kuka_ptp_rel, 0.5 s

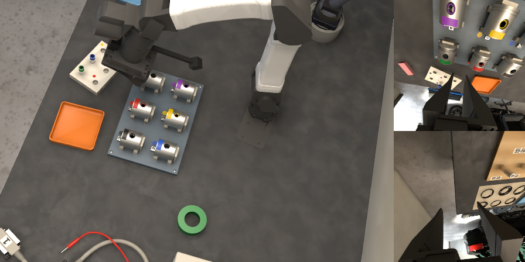R joints -10 -6 109 56 75 -24, 352 -325 127, 37 19 -91, -30 95 8, 75. L joints -19 3 109 55 87 -11, 341 399 88, 24 4 -97, -15 99 0, 25. Camera 129 1020 1205, 4 -44 -89, -92 -37 14

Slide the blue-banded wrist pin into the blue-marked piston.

L: PTP_REL {A1 8.92, A2 20.59, A3 -22.83, A4 0.05, A5 2.23, A6 9.45}
